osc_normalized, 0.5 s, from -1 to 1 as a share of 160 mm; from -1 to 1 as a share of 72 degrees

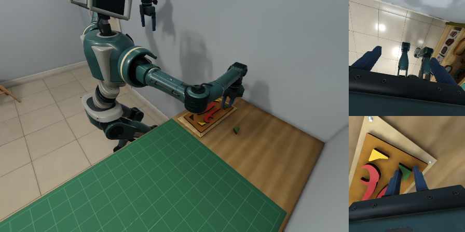R 381 -528 34, 0 0 -100, 72 -70 0, 28. L 394 184 270, 0 0 -100, 0 -100 0, 110. Base. Camera -291 -803 578, 50 51 -70, 73 -68 4

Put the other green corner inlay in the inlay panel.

[-0.310, -0.409, 0.143, -0.004, 0.001, -0.236, 0.39, 0.000, 0.000, 0.000, 0.000, 0.000, 0.000, -1.00, 0.000, 0.000, 0.000]
